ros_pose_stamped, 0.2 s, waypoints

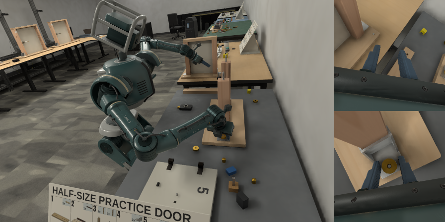R 521 -103 785, 12 49 -86, 97 -26 -1, 37. L 374 553 935, 70 31 -64, 41 -91 1, 38. Base. Camera 568 -900 1378, -32 82 -48, 95 29 -14
right_pose: {position: {x: 0.5210, y: -0.1029, z: 0.7848}, orientation: {x: -0.767, y: -0.585, z: -0.205, w: 0.164}}
right_gripper: {position: 0.0373}
left_pose: {position: {x: 0.3738, y: 0.5526, z: 0.9349}, orientation: {x: -0.886, y: -0.193, z: -0.413, w: 0.086}}
left_gripper: {position: 0.0376}
base: {forward: 0.0000, left: 0.0000, turn_left: 0.000}

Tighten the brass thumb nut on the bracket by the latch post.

right_pose: {position: {x: 0.5207, y: -0.1023, z: 0.7858}, orientation: {x: -0.616, y: -0.743, z: -0.162, w: 0.206}}
left_pose: {position: {x: 0.3740, y: 0.5530, z: 0.9347}, orientation: {x: -0.886, y: -0.193, z: -0.412, w: 0.086}}
